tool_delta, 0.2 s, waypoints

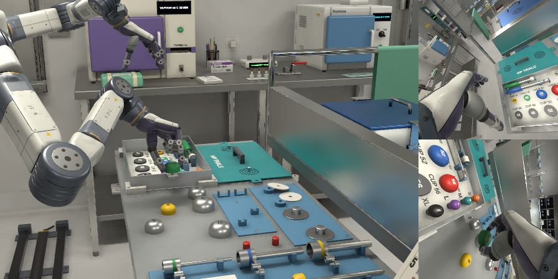R -97 430 1209, 29 87 -41, 82 0 58, 22, tips 15 20 124, 15 71 125, 7 44 66, -10 41 59, -22 41 53. L -203 233 1551, 0 100 0, -88 0 -47, 96, tips 15 12 123, 21 -106 124, 4 -106 125, -13 -107 122, -28 -104 102. Base. Camera 526, 0 29 96, 100 1 0

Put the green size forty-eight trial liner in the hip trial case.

R544524475500500499485t501506499i501494499m500500500r500501501l500500501 L500500500500500500500 B500500500
